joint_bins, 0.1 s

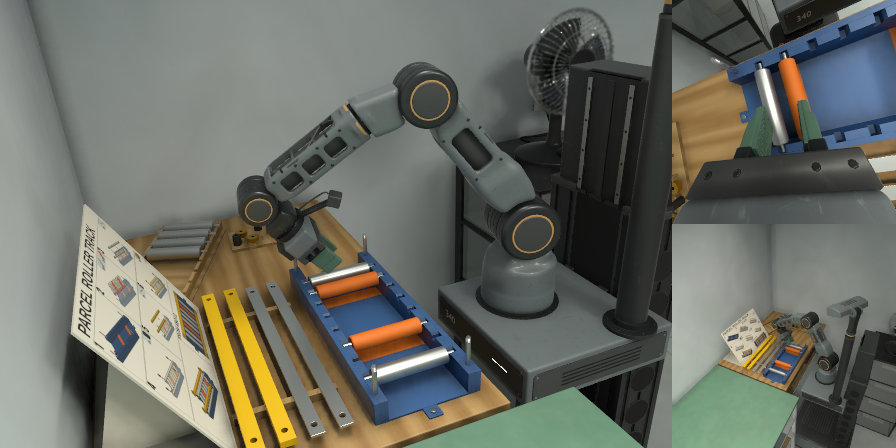R joints 15 29 95 -10 95 -2, 405 -124 98, -64 0 -76, 13 98 -12, 34. Torso joints 398. Base. Camera 691 813 616, -28 -86 -42, -94 34 -8

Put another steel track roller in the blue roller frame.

132 128 120 126 123 153 91 128 128 128 128
